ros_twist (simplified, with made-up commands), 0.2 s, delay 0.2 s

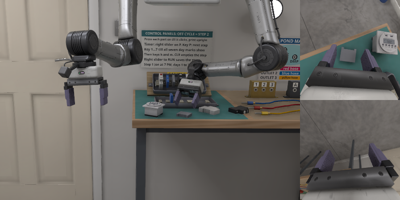R 515 -218 140, 8 9 -99, 5 -100 -9, 94. L 91 35 53, 70 -21 -68, -29 -96 1, 68. Base. Camera 1403 165 377, -95 -20 -24, -21 98 2

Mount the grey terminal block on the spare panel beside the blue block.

right_twist: {linear: {x: 0.000, y: 0.000, z: 0.000}, angular: {x: 0.00, y: 0.00, z: 0.00}}
right_gripper: {position: 0.094}
left_twist: {linear: {x: -0.005, y: 0.001, z: -0.007}, angular: {x: 0.00, y: 0.00, z: 0.00}}
left_gripper: {position: 0.068}
cmd_vel: {linear: {x: 0.000, y: 0.000}, angular: {z: 0.00}}
